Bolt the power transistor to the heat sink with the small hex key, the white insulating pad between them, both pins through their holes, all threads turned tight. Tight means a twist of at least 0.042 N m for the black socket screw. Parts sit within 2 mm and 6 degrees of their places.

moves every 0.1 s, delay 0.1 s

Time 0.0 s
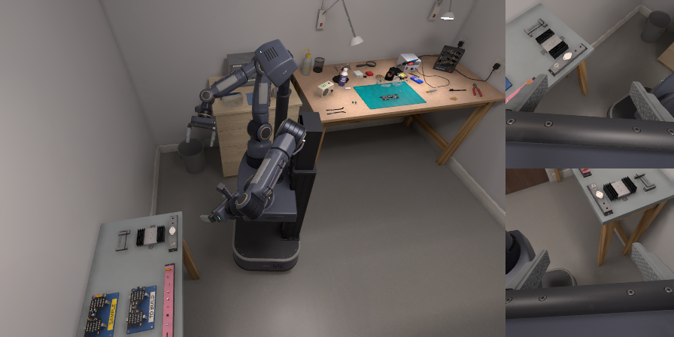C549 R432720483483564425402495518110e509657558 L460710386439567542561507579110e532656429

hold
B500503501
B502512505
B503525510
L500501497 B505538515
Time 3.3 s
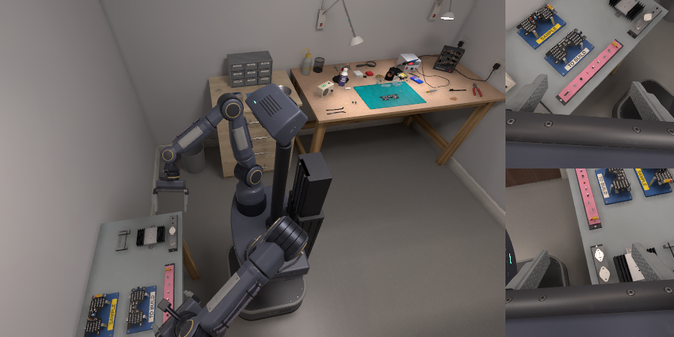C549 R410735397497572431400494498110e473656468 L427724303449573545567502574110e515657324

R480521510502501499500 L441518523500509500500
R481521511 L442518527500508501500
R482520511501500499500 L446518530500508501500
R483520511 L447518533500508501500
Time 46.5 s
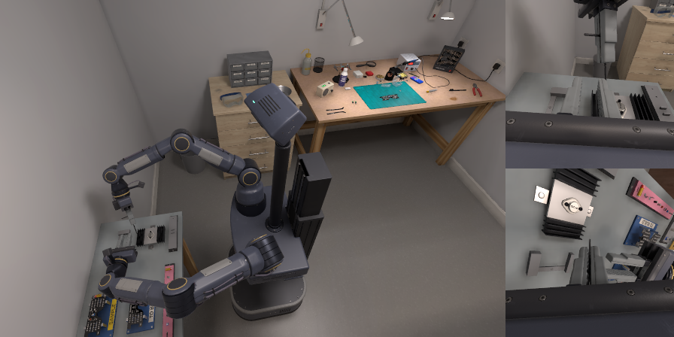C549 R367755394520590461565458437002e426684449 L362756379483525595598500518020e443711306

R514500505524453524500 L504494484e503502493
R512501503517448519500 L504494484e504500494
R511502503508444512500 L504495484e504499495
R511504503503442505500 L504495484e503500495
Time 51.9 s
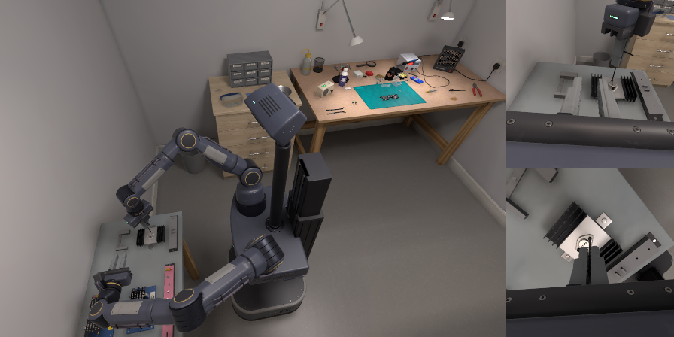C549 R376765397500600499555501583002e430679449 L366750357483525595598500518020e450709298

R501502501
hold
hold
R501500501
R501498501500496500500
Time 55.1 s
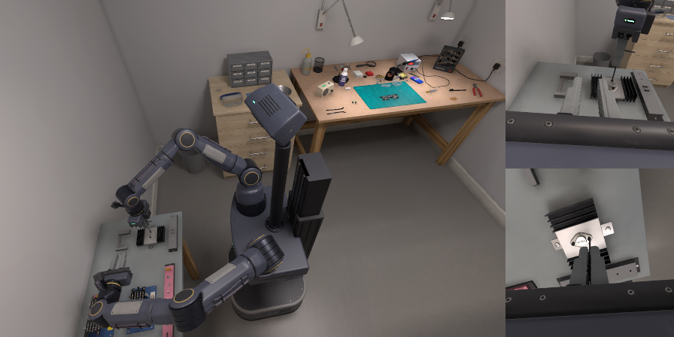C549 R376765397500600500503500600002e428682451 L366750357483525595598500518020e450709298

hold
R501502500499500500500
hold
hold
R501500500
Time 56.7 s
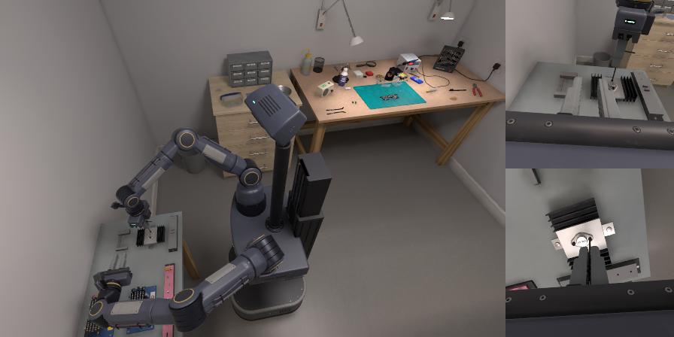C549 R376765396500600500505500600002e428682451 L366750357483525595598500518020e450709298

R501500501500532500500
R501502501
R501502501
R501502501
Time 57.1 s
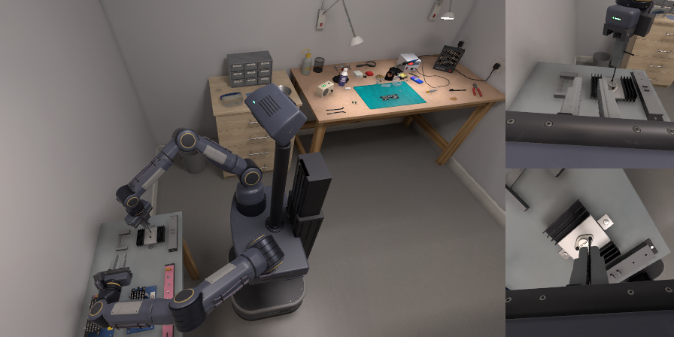C549 R376765397500600500542500591002e429680449 L366750357483525595598500518020e450709298

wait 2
R500500501
R500498501
R500499501
R501500501
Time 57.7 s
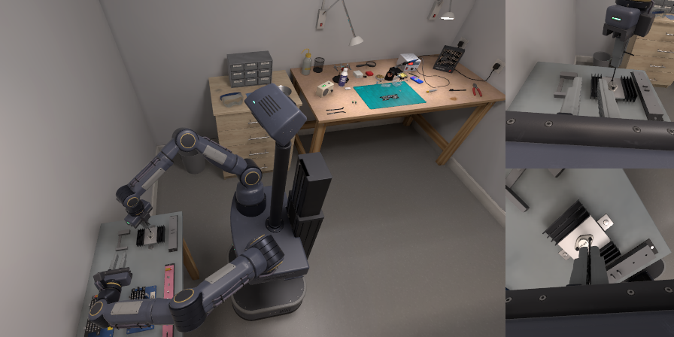C549 R376765397500600500542500591002e429680449 L366750357483525595598500518020e450709298

R501502501
R501502501
hold
hold
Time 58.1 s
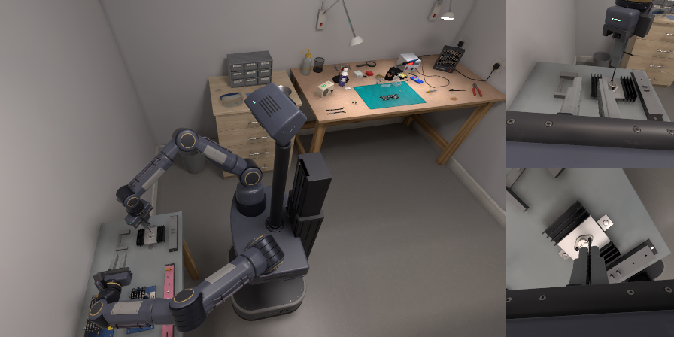C549 R376766397500600500542500591002e429680449 L366750357483525595598500518020e450709298

hold
R501500500500524500500
R502500500500549500500
R502500500500561500500
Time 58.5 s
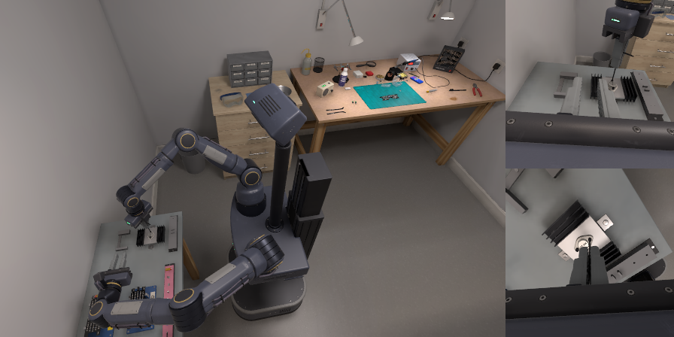C549 R376766397500600500560500580002e430679448 L366750357483525595598500518020e450709298

R502500500500561500500
R502500500500561500500
R502500500499562500500
R502500500499563500500
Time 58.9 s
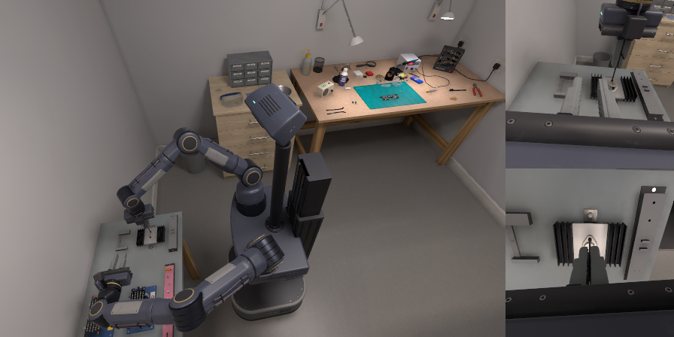C549 R377766397500600500600500506002e433676443 L366750357483525595598500518020e450709298

R501500500499561500500
R501500499500562500500
R501500499500562500500
R501500499500562500500
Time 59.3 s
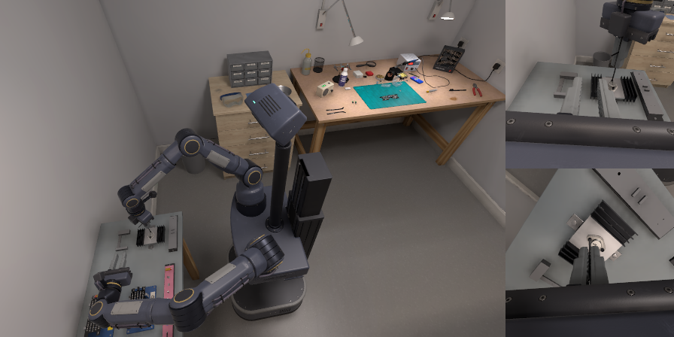C549 R377766397500600500569500428002e436674437 L366750357483525595598500518020e450709298

R501500500499562500500
R501500500499562501500e509498481
R501500500499561501500
R500500499500561500500
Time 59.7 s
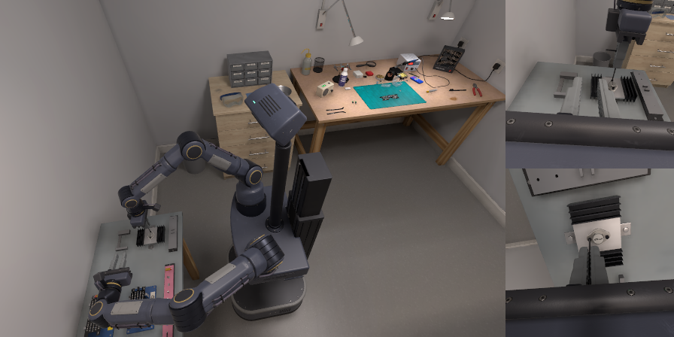C549 R377766397500600500489500401002e440673430 L366750357483525595598500518020e450709298

R500500500500562500500
R500500500500561500500
R500500500499561501500
R500500500500561500500
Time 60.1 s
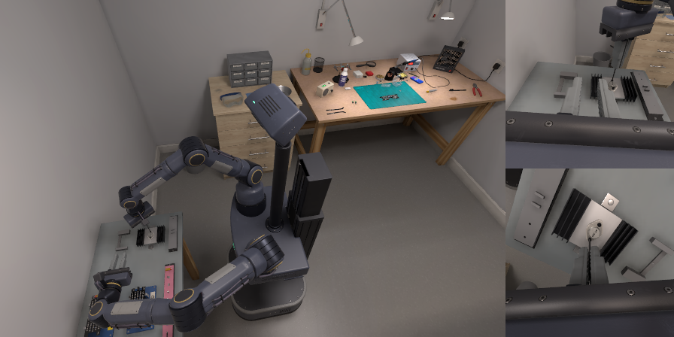C549 R377766396500600500417500444002e443674423 L366750357483525595598500518020e450709298

R500500500500563500500
R500500500500562500500
R501499501499556501500
R501497501500531501500
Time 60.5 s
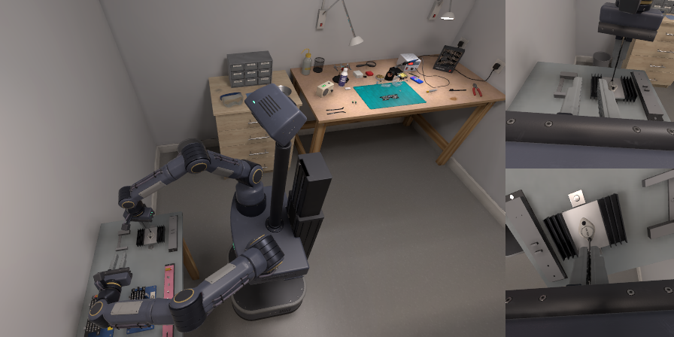C549 R376766396500600500404500527002e446675415 L366750357483525595598500518020e450709298

R501494501500499500500
R501494501500468500500
R501497502499449500500
R501500502500440500500
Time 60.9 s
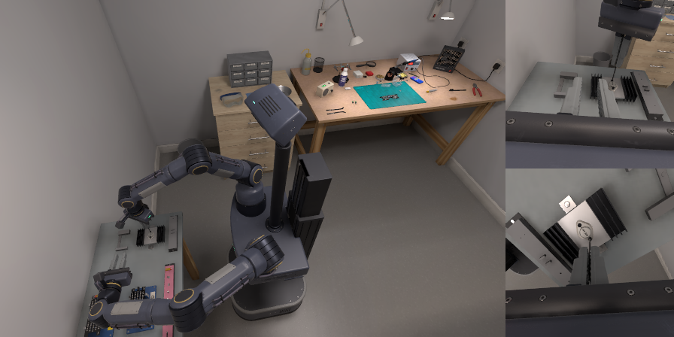C549 R377764396500600500401500517002e446674418 L366750357483525595598500518020e450709298

R500499501500438500500
R501499501500437500500
R501499501500437500500
R502500502500438500500
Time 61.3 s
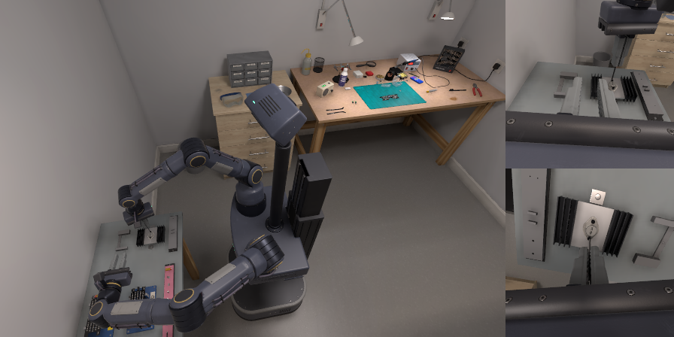C549 R377764396500600500417500444002e443673424 L366750357483525595598500518020e450709298

R501500501500437500500
R501499502500438500500
R501499501500438500500
R501499501500438500500
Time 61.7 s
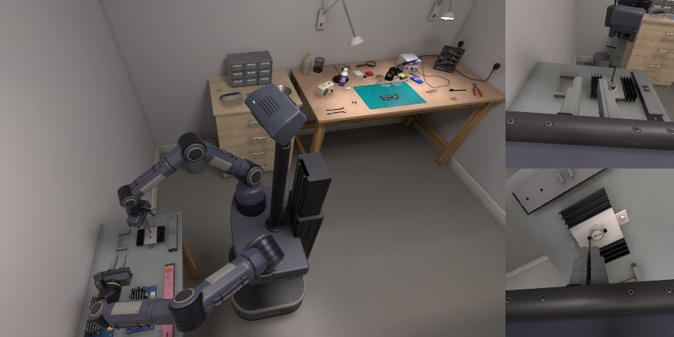C549 R377764397500600500502500400002e439673433 L366750357483525595598500518020e450709298

R501499501500438500500
R500499502500437500500
R500500502500439500500
R500500501500438500500
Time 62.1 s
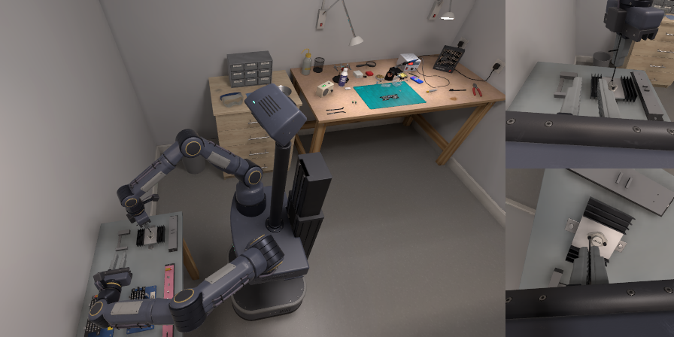C549 R377764397500600500570500429002e436674438 L366750357483525595598500518020e450709298

R501500501499438500500
R501499501499437500500
R501499501500437501500
R500499500500439501500
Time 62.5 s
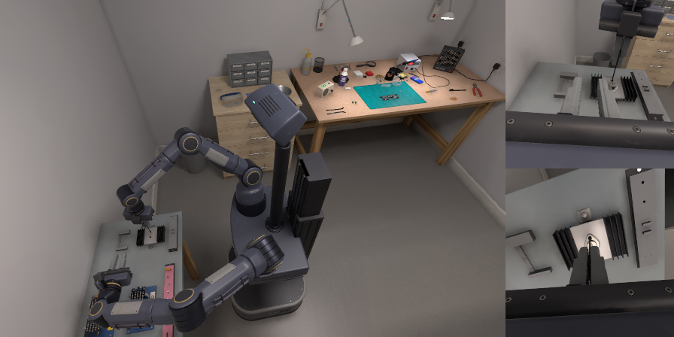C549 R376764397500600500598500519002e432677445 L366750357483525595598500518020e450709298

R500500500500437500500
R500500500500438500500
R501500500500437500500
R501499500500438501500
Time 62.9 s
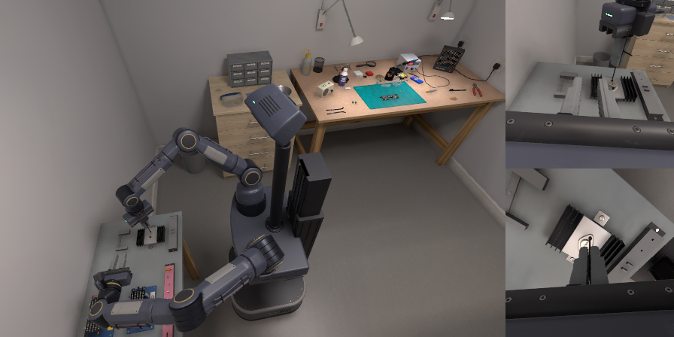C549 R376764397500600500548500588002e429680450 L366750357483525595598500518020e450709298

R501499501500441501500
R501501501500463500500
R501503501500484500500
R500504500
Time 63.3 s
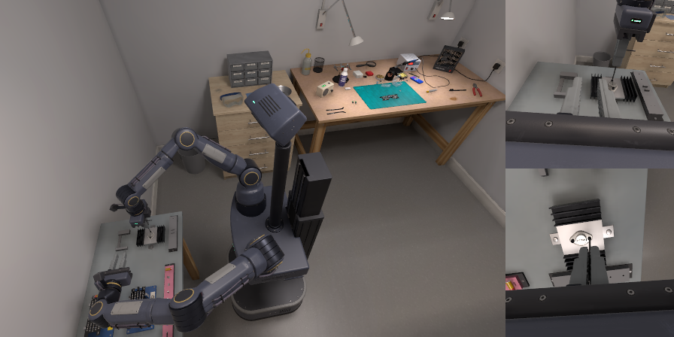C549 R376765397500600500483500599002e427683452 L366750357483525595598500518020e450709298

hold
hold
R501500501
hold
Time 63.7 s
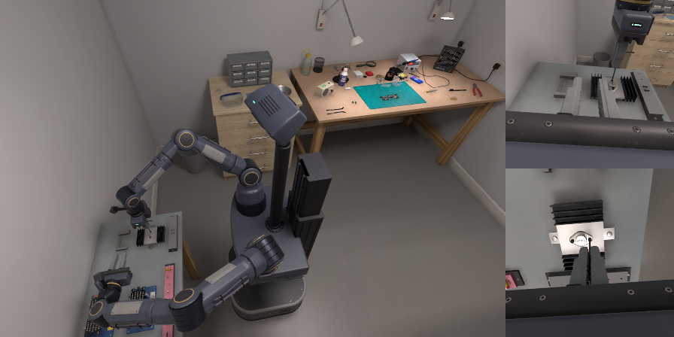C549 R376766397500600500482500598002e427683452 L366750357483525595598500518020e450709298

hold
R501500501500525500500
R501500501500550500500
R501500501500563500500
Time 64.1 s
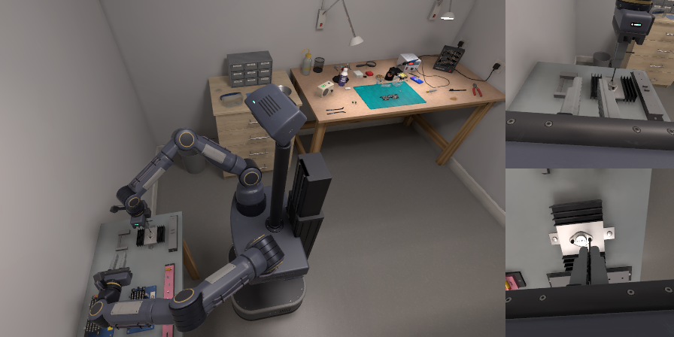C549 R376766397500600500504500600002e428682451 L366750357483525595598500518020e450709298

R502500500500564500500
R502500500499564500500e508491484
R502500500499564500500
R502500500499564500500
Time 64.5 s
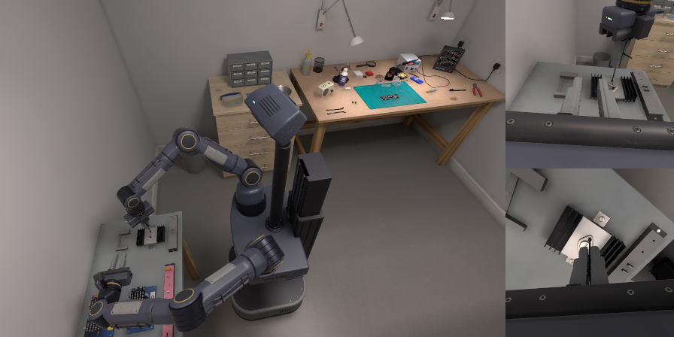C549 R376766397499600500580501560002e432678445 L366750357483525595598500518020e450709298

R502500500500564499500
R501500500500564499500
R501500500499565500500
R501500500499564500500
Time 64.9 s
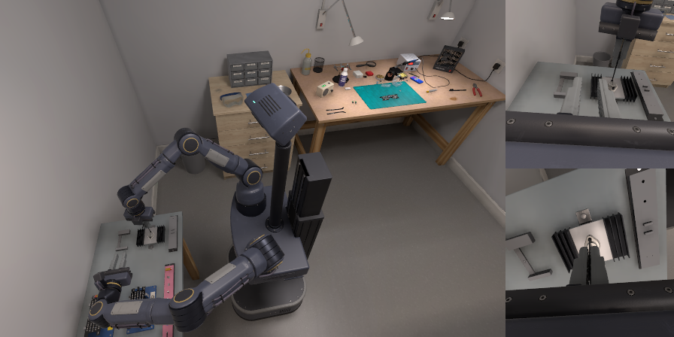C549 R377766397500600500596500473002e435675440 L366750357483525595598500518020e450709298

R501500500499563500500
R501500499500564500500
R501500499500564500500
R501500499500565500500
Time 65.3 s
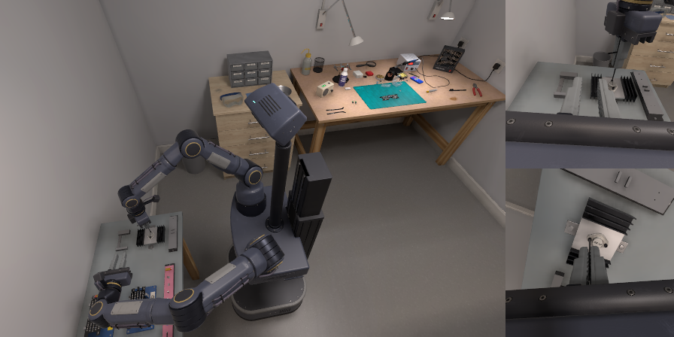C549 R377766397500600500540500408002e438674433 L366750357483525595598500518020e450709298

R501500500499564500500
R501500500500565501500
R500500500500564500500
R500500500500563500500
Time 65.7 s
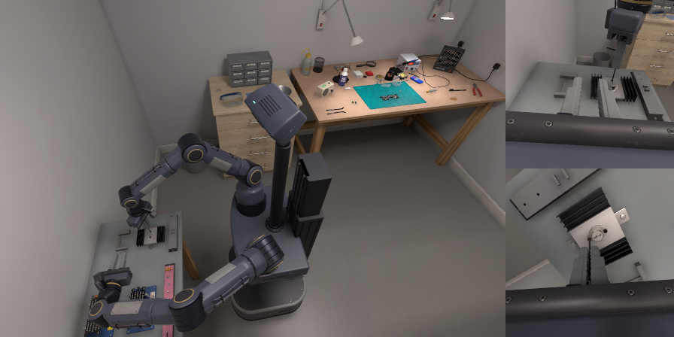C549 R377766396500600500453500412002e441673426 L366750357483525595598500518020e450709298

R500500500499565500500
R500500500500565501500
R500500500500564500500
R500500500500564500500
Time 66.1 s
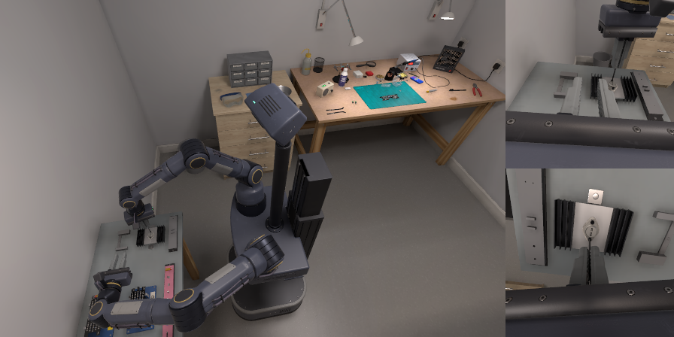C549 R377766396500600500401500483002e444674419 L366750357483525595598500518020e450709298

R500499501499558501500
R501497501500531501500
R501494501500500501500
R501494501500468500500
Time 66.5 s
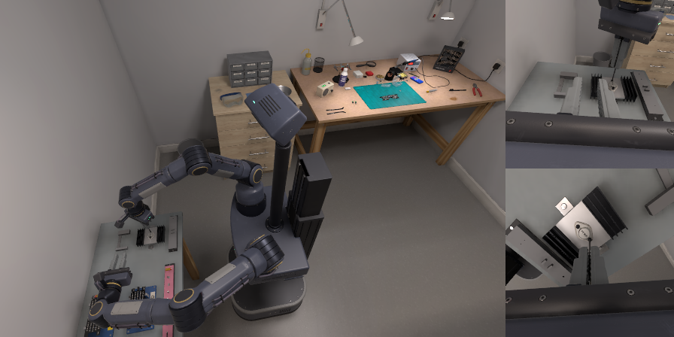C549 R377765396500600500409500542002e447675415 L366750357483525595598500518020e450709298

R501497502499449500500
R501500502500440500500
R501499501500438500500
R501499501500438500500e492500514
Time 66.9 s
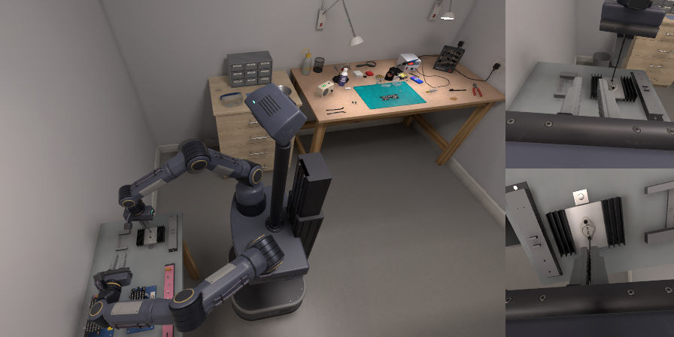C549 R377765396500600500404500473002e444673422 L366750357483525595598500518020e450709298

R501499501500438500500
R501500501500439500500
R501500501500438500500
R501499502500437500500
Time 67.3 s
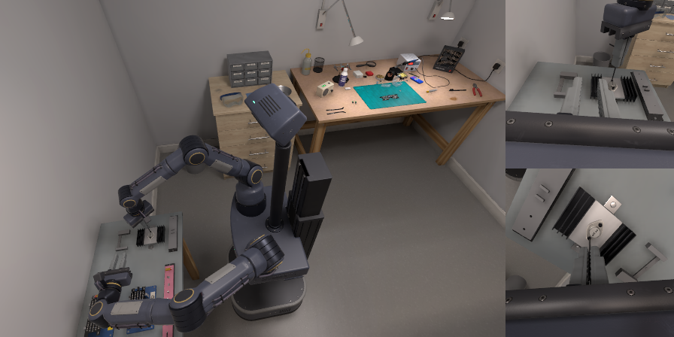C549 R377765396500600500458500409002e441673429 L366750357483525595598500518020e450709298

R501499502500437500500
R501499501500438500500
R501499501500438501500
R501499501500438501500
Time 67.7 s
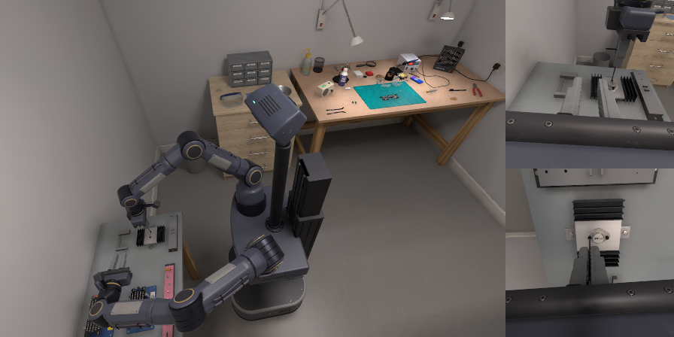C549 R377764397500600500543500410002e437674436 L366750357483525595598500518020e450709298

R500500502500437500500
R500500501500437500500
R500500501500437500500
R501499501500437500500
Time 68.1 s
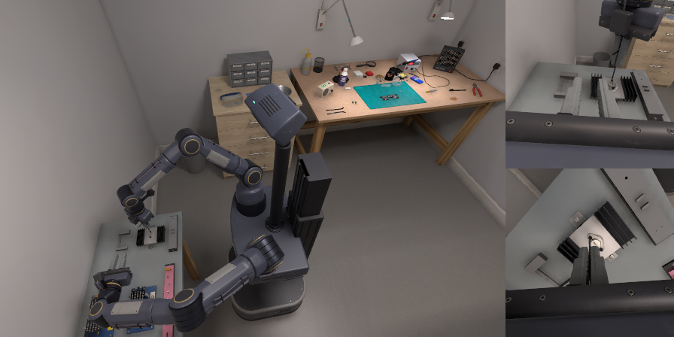C549 R377765397500600500597500476002e434676442 L366750357483525595598500518020e450709298

R500499501500438500500
R501499500500437500500
R501500500500438501500
R501500500500438501500
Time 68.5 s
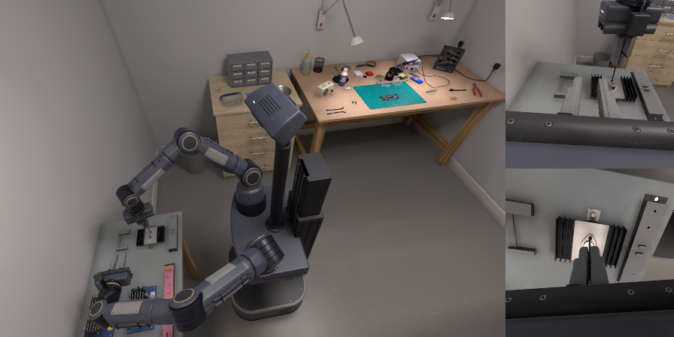C549 R376764397500600500581500559002e431678447 L366750357483525595598500518020e450709298

R500500501500437500500
R500499501500437500500
R501499500500442500500
R502501500500462500500
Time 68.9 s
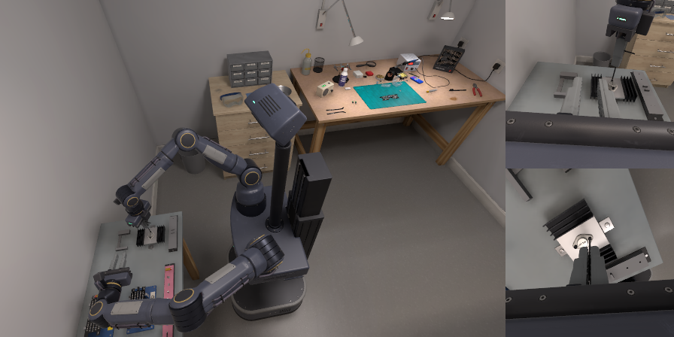C549 R376764397500600500506500600002e428682451 L366750357483525595598500518020e450709298

R501503500500484500500
R500503501
R501502501
hold
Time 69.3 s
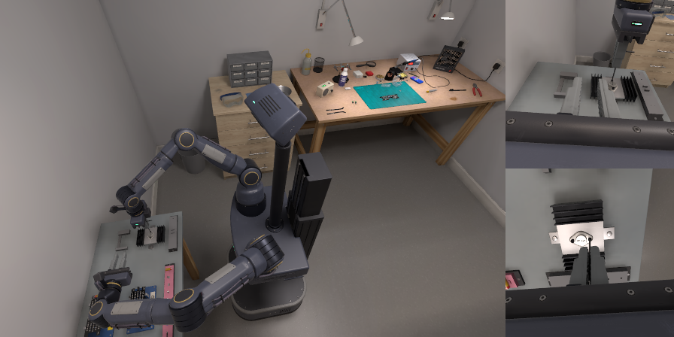C549 R376765397500600500483500598002e427683452 L366750357483525595598500518020e450709298

R501501501500500500500
hold
hold
R501500501500525500500
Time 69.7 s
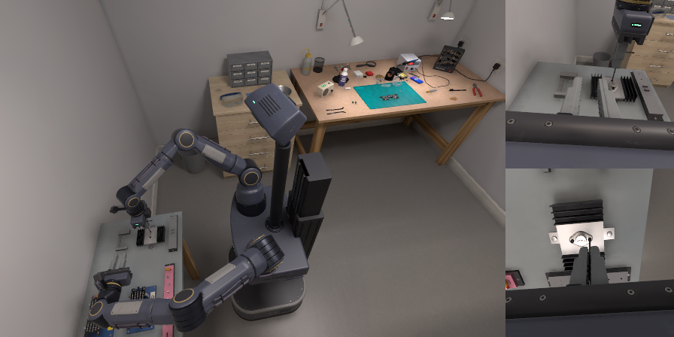C549 R376766397500600500483500598002e427683452 L366750357483525595598500518020e450709298

R501500501500550500500
R502500500500563500500
R502500500500564500500
R502500500500564500500
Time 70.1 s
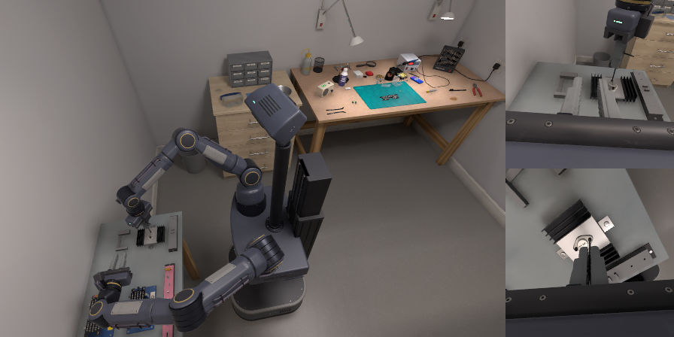C549 R376766397500600500547500588002e429680449 L366750357483525595598500518020e450709298

R502500500500563500500
R502500500500565500500
R502500500499565500500
R501500500499564500500
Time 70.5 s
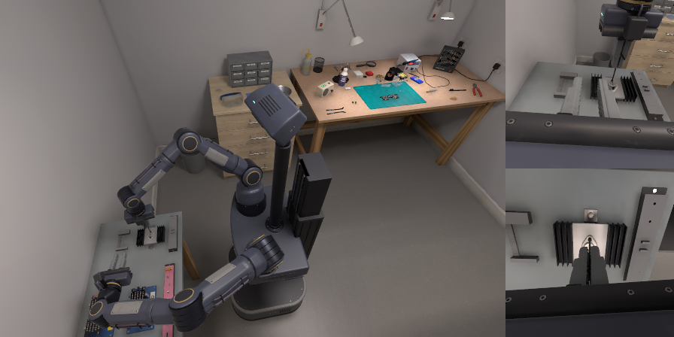C549 R377766397499600500600501508002e433676443 L366750357483525595598500518020e450709298

R501500500499565500500
R501500500499564500500
R501500500499564500500
R501500499500565500500
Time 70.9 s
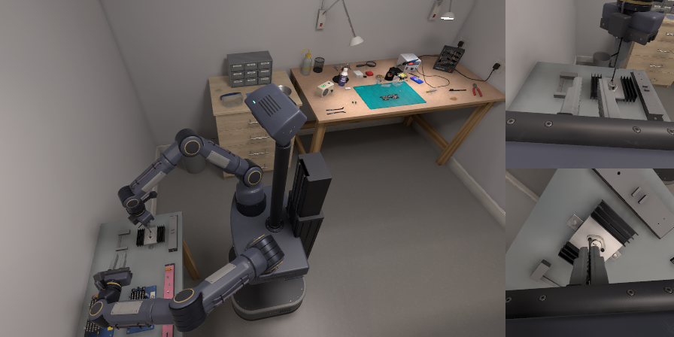C549 R377766397500600500567500426002e436674437 L366750357483525595598500518020e450709298

R501500499500563500500
R501500500500564500500
R501500500499564500500e509499481
R501500500499564500500
